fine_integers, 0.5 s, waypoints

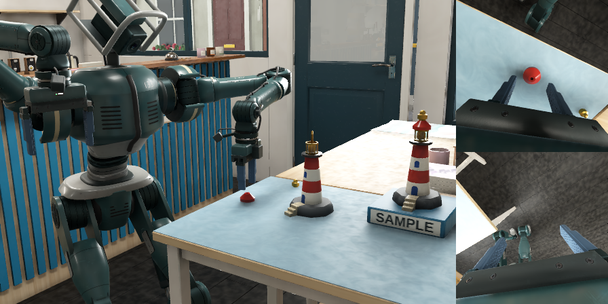R 411 -298 275, 0 0 -100, 0 -100 0, 110. L 328 254 59, 0 0 -100, -46 89 0, 62. Base. Camera 1436 -620 497, -78 57 -24, 59 80 -3
41108,-29790,27455,-31413,0,-3,11000,32802,25409,5922,7418,-30493,-49,6222,0,0,0

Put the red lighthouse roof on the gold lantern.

41096,-29796,27463,-31411,4,-9,11000,32789,25456,1542,7395,-30508,-20,6222,-13,2,0
